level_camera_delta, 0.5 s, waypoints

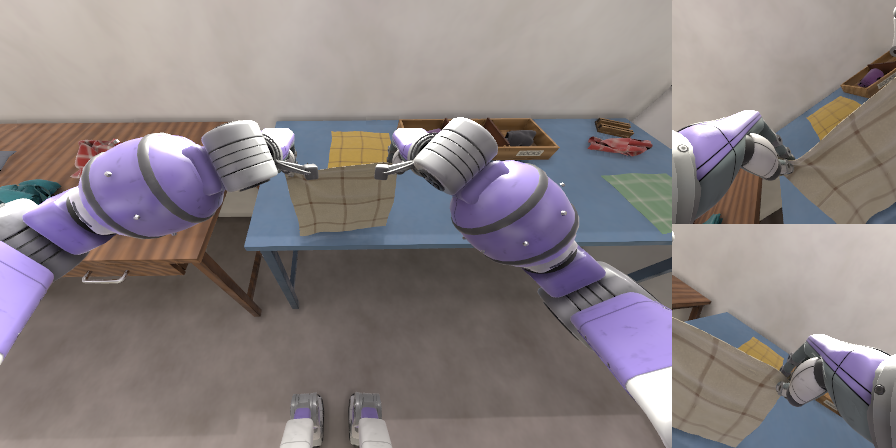R 128 328 387, 0 95 31, 0 -31 95, 0, tips 17 47 121, 22 57 125, 4 53 124, -12 52 122. L -100 328 387, 0 95 31, 0 31 -95, 0, tips 15 -41 125, 23 -50 126, 4 -50 126, -12 -47 122. Base. Head 0 54. Camera 600, 0 81 59, 100 0 0

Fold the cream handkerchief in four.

R500500500500500500500t500509496i499490496m500498499 L500500500t502478491i497514494m501507496 B500500500 E500500
